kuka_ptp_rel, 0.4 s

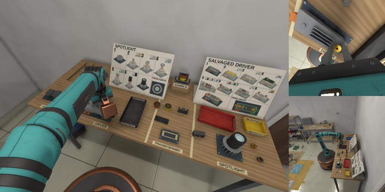R joints -37 -14 120 0 74 149, 410 268 75, 0 0 -100, 93 -37 0, 30. Base. Camera 158 -193 674, 56 40 -73, 60 -80 2

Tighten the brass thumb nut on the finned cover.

PTP_REL {A1 0.05, A2 -0.02, A3 0.02, A4 0.13, A5 -0.04, A6 -46.84}
